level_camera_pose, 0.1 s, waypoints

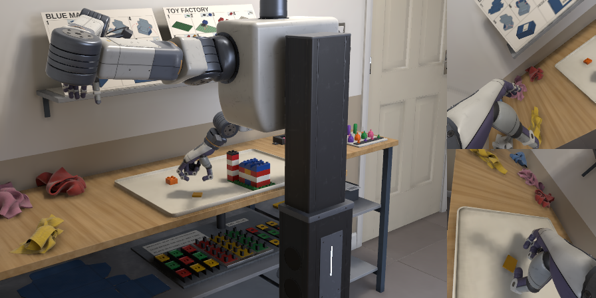R -108 605 1760, 0 100 0, -100 0 10, 27, tips 16 18 106, 16 76 108, 6 44 75, -10 40 66, -22 39 59. L -375 261 1497, 0 100 0, 59 0 -81, 96, tips 15 12 123, 21 -106 124, 4 -106 125, -13 -107 122, -28 -104 102. Base. Camera 658, -1 27 96, 100 3 0
R473651690500600500400500510027t500500500i500500500m500500500r500500500l500500500 L406565624500600500559500419096t500500500i500500500m500500500r500500500l500500500 B500500500

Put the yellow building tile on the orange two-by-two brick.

R473657690500600501401500510026t500501500i500500501r500501499
